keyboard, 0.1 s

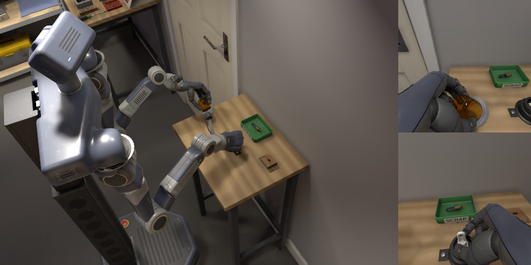R 13 1137 919, -6 78 63, 100 1 8, 4, tips 15 33 124, 16 59 125, 7 45 63, -10 43 56, -22 42 51. L -94 1097 1072, 39 81 -44, -75 0 -66, 33, tips 15 -22 124, 20 -71 126, 4 -69 126, -13 -63 121, -28 -65 109. Base. Camera 1197, -8 76 64, 99 10 0

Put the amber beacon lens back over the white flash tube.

R> f2 x4 L> x15
